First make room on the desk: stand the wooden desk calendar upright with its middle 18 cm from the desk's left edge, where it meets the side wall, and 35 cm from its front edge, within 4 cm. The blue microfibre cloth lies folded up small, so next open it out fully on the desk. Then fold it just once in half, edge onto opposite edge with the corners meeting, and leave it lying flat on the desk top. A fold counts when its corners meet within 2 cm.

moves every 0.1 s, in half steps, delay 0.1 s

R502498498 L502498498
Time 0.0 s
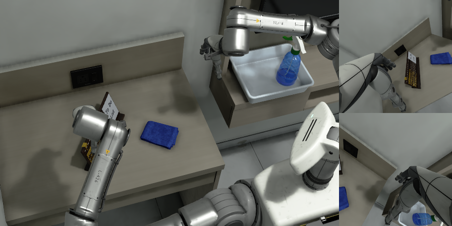C554 R552827543500600500469500595104t509490633i525612635m507613635r489613631e647784532 L459826468500600500531500405104t509510633i525388635m507387635r489387631e461817366

Le498510508
Le496530520
Le493546534
Le495550538
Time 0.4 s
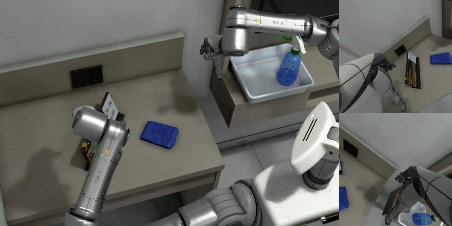C554 R552827543500600500469500595104t509490633i525612635m507613635r489613631e647784532 L459826468500600500531500405104t509510633i525388635m507387635r489387631e461820368

Le497550542
L502504512498492502500t501496501i500504501m500504500r500504500e495526538
L499522536496480504500t501493501i500507501m500507500r500507500e489490532
L495534562494466506500t502490500i500510500m500510500r500510500e483452534
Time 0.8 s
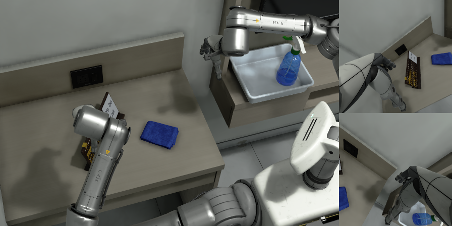C554 R552827543500600500469500595104t509490633i525612635m507613635r489613631e647783532 L459827470500600499535499406102t509508634i525390636m506390635r489389631e460829376

L490544578492456508500t502490500i500510500m500511500r500511500e479434550
L488548584490452508500t502490500i500510500m500511500r500511500e480436578
L486550586490452506500t502490500i500510500m500511500r500511500e484460598
L484548586492452506500t502490500i500510500m500511500r500511500
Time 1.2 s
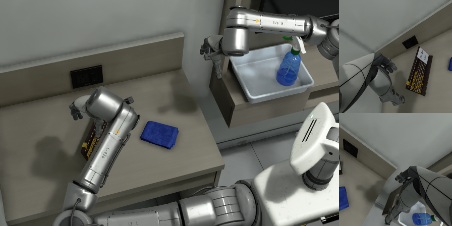C554 R552827544500600500469500595104t509490633i525612635m507613635r489613631e647784532 L456837487497599490562494422076t511495634i525403636m506403635r489403631e456818387

R504500498 L484552588490450506500t502490500i500510500m500511500r500511500e499522634
L488552588490452504500t502490500i500510500m500506500r500506500e507512632
R504498498 L490552584490454504500t501497500i500504500m500505500r500505500e514498620
L495558570492460502500t500498500i500504500m500504500r500504500e516492598
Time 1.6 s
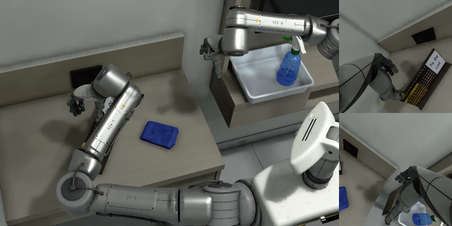C554 R552827544500600500469500595104t509490633i525612635m507613635r489613631e647784532 L453848505500598481585490449051t513483634i525416636m506414635r489414631e455818413

L501564552494470502500t500501500m500501500e517500574
L507562528498482502500t500492499i500507499m500502499e513518544
L512554510500492502500t500499500i500501500m500501500
L510536500t500498500i500501500
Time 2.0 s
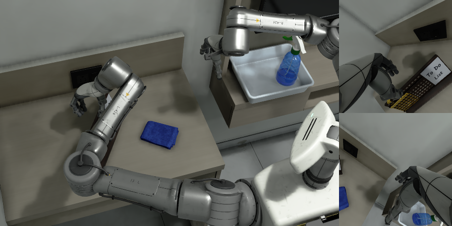C554 R552827543500600500469500595104t509490633i525612635m507613635r489613631e647783532 L453861514503597477594489467044t514480634i525421635m506417635r489418631e458818429

Li500497500
hold
L502498498
hold
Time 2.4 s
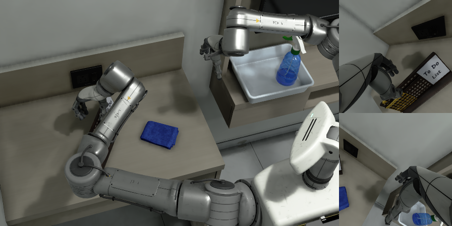C554 R552827543500600500469500595104t509490633i525612635m507613635r489613631e647784532 L454865514503597477594489467045t514480634i525419635m506418635r489418631e459821429

hold
L502496498
L504494496
hold
hold
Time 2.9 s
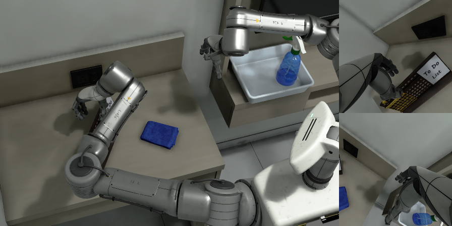C554 R552827543500600500469500595104t509490633i525612635m507613635r489613631e647784532 L454865514503597477594489467045t514480634i525418635m506418635r489418631e459821429

hold
L508514498
L512532496
L512542494
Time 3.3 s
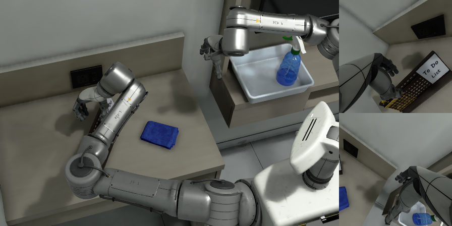C554 R552827543500600500469500595104t509490633i525612635m507613635r489613631e647784532 L454867514503597477594489467045t514480634i525418635m506418635r489418631e459821429

L512544494
L512540496
L512532496
L508518496
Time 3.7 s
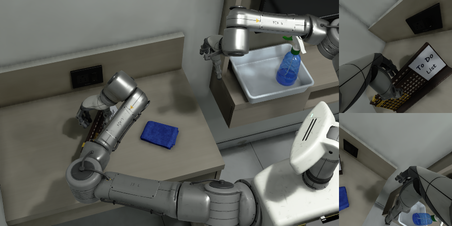C554 R552827543500600500469500595104t509490633i525612635m507613635r489613631e647784532 L456876513503597477594489467045t514480634i525418635m506418635r489418631e459826428

hold
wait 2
Lt500497500i500503500m500503500r500504500
Lt501496500i500505500m500505500r500505500
Lt501496500m500505500r500505500
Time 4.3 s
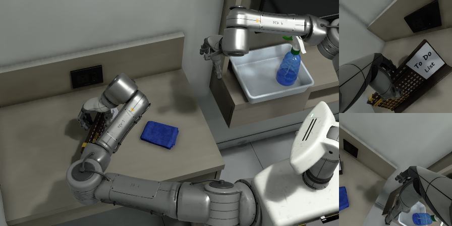C554 R552827543500600500469500595104t509490633i525612635m507613635r489613631e647784532 L457878513503597477594489467043t514479634i525420635m506420635r489420631e460828428

Lt501496500i500505500m500505500r500505500
Li500505500m500505500r500505500
Lt500497500i500505500m500505500r500505500
Lt501497500i500505500m500505500r500505500
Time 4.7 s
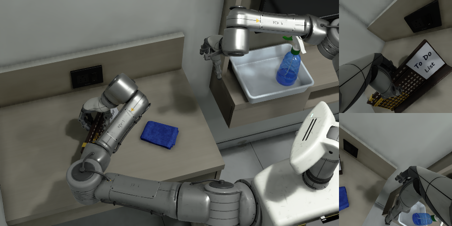C554 R552827543500600500469500595104t509490633i525612635m507613635r489613631e647784532 L457878513503597477594489467032t515474634i525426635m506426635r489426631e460828428

Lt501496500i500505500m500505500r500505500
Li500505500m500505500r500505500
Lt501496500i500505500m500505500r500505500
Lt501496500i500505500m500505500r500505500
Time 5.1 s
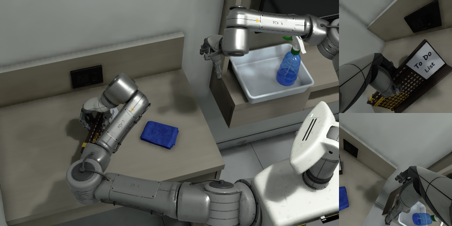C554 R552827543500600500469500595104t509490633i525612635m507613635r489613631e647784532 L457878513503597477594489467022t515470634i525432635m506432635r489432631e460828428

Li500505500m500505500r500505500
Lt501496500i500505500m500505500r500505500
Li500506500m500505500r500505500
Lt501496501i500506500m500506500r500506500
